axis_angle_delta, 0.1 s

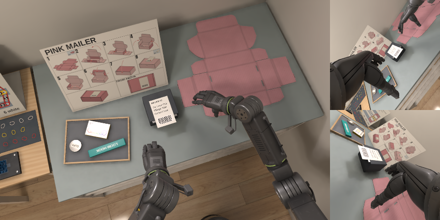R 620 -345 922, 14 4 -99, 95 29 14, 81, tips 13 -10 103, 18 89 104, 3 90 105, -11 90 102, -24 88 86. L 571 -71 1050, 5 9 -99, -79 61 1, 81, tips 13 10 103, 18 -89 104, 3 -90 105, -11 -90 102, -24 -88 86. Base. Camera 488 -25 1888, 22 -20 -95, -65 -76 0

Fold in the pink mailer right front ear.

right position: 0.0 0.0 0.0; thumb: 0.0 0.0 0.0; index: 0.0 0.0 0.0; ring: 0.0 0.0 0.0; little: 0.0 0.0 0.0
left position: -1.5 -4.0 -6.1; rotation: -0.47 0.08 -0.88 6.8
